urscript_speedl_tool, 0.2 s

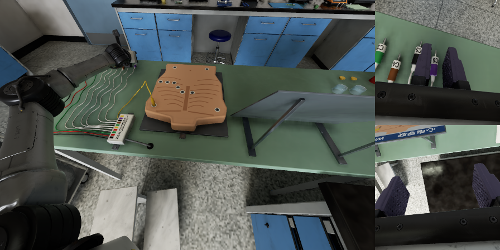R 565 29 65, 2 91 42, 100 0 -6, 94. L -316 373 715, -3 50 86, 100 -1 4, 20. Camera 428, 0 83 56, 100 0 0

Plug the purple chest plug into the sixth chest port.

speedl(in_tool([0.000, 0.000, 0.000, 0.00, 0.00, 0.00]), a=5) # right
rq_move(0) # right
speedl(in_tool([0.000, 0.000, 0.000, 0.00, 0.00, 0.00]), a=5) # left
rq_move(201) # left
